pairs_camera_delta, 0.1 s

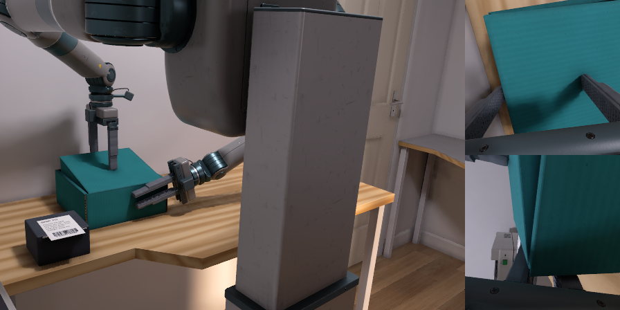R -264 125 1261, -81 35 -47, 15 90 41, 26. L -393 16 1364, -4 97 24, 63 21 -75, 128. Base. Camera 547, 6 -96 -27

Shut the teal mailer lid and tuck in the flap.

R: position x=+0 y=+0 z=+0 | L: position x=-1 y=+7 z=+2 rotation rx=+3.4 ry=-0.4 rz=+2.1 grip=-1 | base forward=+0 left=+0 turn_left=+0.0
